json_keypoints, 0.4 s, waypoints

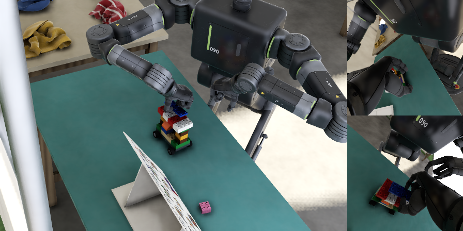R 310 -52 166, 0 0 -100, -91 41 0, 17, tips 17 23 107, 18 65 108, 6 45 63, -10 42 56, -22 41 51. L 220 83 202, 0 0 -100, 41 91 0, 44, tips 15 -17 124, 23 -76 126, 7 -77 125, -10 -40 66, -21 -40 59. Base. Camera 1445 511 1341, -65 -33 -69, -52 85 8
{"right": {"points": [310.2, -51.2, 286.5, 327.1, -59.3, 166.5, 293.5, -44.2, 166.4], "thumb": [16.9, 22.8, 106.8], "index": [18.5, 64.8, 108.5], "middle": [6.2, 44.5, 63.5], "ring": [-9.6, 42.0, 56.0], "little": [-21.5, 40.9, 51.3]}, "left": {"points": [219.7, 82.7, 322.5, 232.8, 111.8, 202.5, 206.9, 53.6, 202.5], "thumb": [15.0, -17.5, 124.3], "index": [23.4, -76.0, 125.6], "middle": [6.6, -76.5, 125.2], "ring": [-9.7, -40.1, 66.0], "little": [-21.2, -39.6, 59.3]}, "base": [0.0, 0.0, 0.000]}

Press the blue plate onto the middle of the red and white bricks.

{"right": {"points": [312.6, -48.3, 279.5, 318.4, -56.7, 159.5, 298.9, -47.7, 159.8], "thumb": [16.5, 25.6, 105.4], "index": [18.8, 57.2, 104.5], "middle": [6.3, 44.6, 63.4], "ring": [-9.7, 41.5, 56.4], "little": [-21.2, 41.0, 51.5]}, "left": {"points": [220.1, 81.9, 322.5, 233.0, 111.9, 202.7, 207.1, 53.6, 202.3], "thumb": [15.0, -17.0, 124.3], "index": [24.4, -76.7, 125.5], "middle": [6.7, -76.6, 125.1], "ring": [-9.7, -40.1, 65.9], "little": [-21.4, -39.5, 58.8]}, "base": [-0.2, -0.4, 0.000]}
